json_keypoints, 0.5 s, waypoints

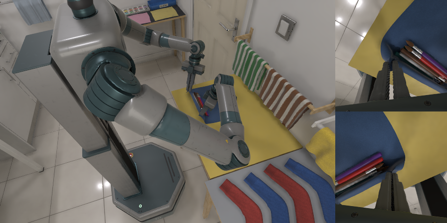R 438 3 818, -26 21 -94, -69 -72 3, 2. L 442 212 815, -27 -20 -94, 68 -73 -3, 8. Base. Camera 132 -585 1641, 12 63 -77, 95 -30 -9
{"right": {"points": [469.2, -21.4, 930.7, 445.2, 11.3, 817.2, 430.1, -4.4, 818.0]}, "left": {"points": [474.2, 236.8, 927.7, 451.4, 202.2, 814.3, 432.7, 222.4, 815.2]}, "base": [0.0, 0.0, 0.000]}

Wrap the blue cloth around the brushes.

{"right": {"points": [499.8, -32.8, 920.5, 471.5, 5.0, 809.7, 454.7, -5.5, 812.3]}, "left": {"points": [504.8, 247.4, 920.4, 478.3, 208.1, 809.3, 455.8, 222.6, 812.8]}}
